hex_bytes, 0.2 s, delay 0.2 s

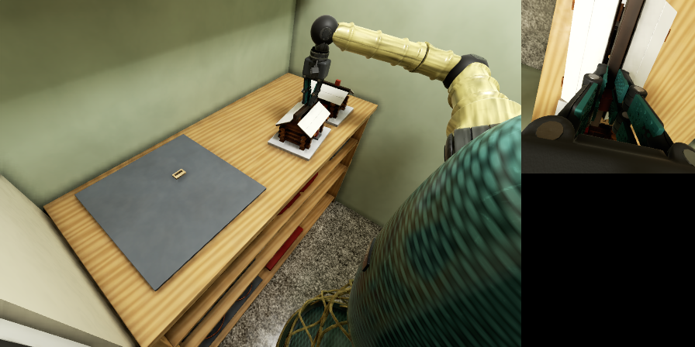R 202 461 841, -4 100 -6, -84 0 54, 13. Base. Camera 639, 2 73 69, 100 -3 0

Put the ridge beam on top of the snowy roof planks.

7F580184B800800800EE0800800800
